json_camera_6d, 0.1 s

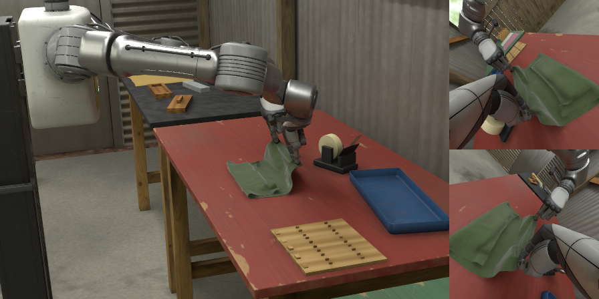R 202 27 1829, 20 93 32, -18 -28 94, 0, tips 18 44 133, 19 58 134, 7 49 68, -11 47 60. L 160 -35 2026, 20 92 34, -19 -30 93, 0, tips 17 -41 135, 18 -56 136, 7 -48 68, -11 -46 61. Base. Camera 680, -4 -95 -31
{"right": {"position": [0.202, 0.027, 1.829], "rotation": [-0.962, 0.248, -0.114, -0.185, -0.284, 0.941], "gripper": 0.000, "thumb": [0.018, 0.044, 0.133], "index": [0.019, 0.058, 0.134], "middle": [0.007, 0.049, 0.068], "ring": [-0.011, 0.047, 0.060]}, "left": {"position": [0.160, -0.035, 2.026], "rotation": [-0.961, 0.253, -0.113, -0.190, -0.302, 0.934], "gripper": 0.000, "thumb": [0.017, -0.041, 0.135], "index": [0.018, -0.056, 0.136], "middle": [0.007, -0.048, 0.068], "ring": [-0.011, -0.046, 0.061]}, "base": [0.000, 0.000, 0.000]}

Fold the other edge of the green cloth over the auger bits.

{"right": {"position": [0.153, 0.017, 1.817], "rotation": [-0.940, 0.331, -0.083, -0.185, -0.288, 0.940], "gripper": 0.000, "thumb": [0.021, 0.072, 0.120], "index": [0.023, 0.032, 0.120], "middle": [0.007, 0.048, 0.068], "ring": [-0.011, 0.046, 0.061]}, "left": {"position": [0.112, -0.045, 2.014], "rotation": [-0.940, 0.331, -0.086, -0.190, -0.296, 0.936], "gripper": 0.000, "thumb": [0.022, -0.078, 0.118], "index": [0.025, -0.022, 0.117], "middle": [0.007, -0.048, 0.068], "ring": [-0.011, -0.046, 0.060]}, "base": [0.000, 0.000, 0.000]}
